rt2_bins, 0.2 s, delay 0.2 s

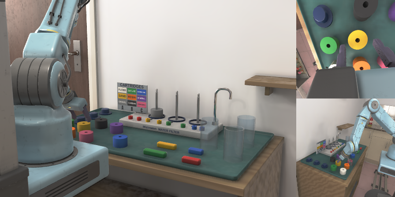R 507 295 63, 50 0 -87, -1 -100 0, 61. Base. Camera -558 -664 445, 84 50 -22, 51 -86 0

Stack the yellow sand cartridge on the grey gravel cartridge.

0 133 128 116 128 128 128 39 128 128 128
